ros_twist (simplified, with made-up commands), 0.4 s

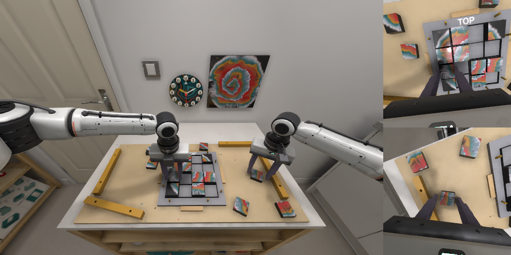R 466 -284 881, -1 0 -100, 45 89 0, 62. L 448 74 891, -1 1 -100, 1 -100 -1, 45. Base. Head 0 38. Camera 157 0 1369, 79 0 -61, 0 -100 0

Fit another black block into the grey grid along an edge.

right_twist: {linear: {x: 0.000, y: 0.001, z: -0.012}, angular: {x: 0.00, y: 0.00, z: 0.00}}
right_gripper: {position: 0.062}
left_twist: {linear: {x: 0.001, y: 0.000, z: -0.008}, angular: {x: 0.00, y: 0.00, z: 0.00}}
left_gripper: {position: 0.037}
cmd_vel: {linear: {x: 0.000, y: 0.000}, angular: {z: 0.000}}
head: {pan: 0.00, tilt: 0.00}
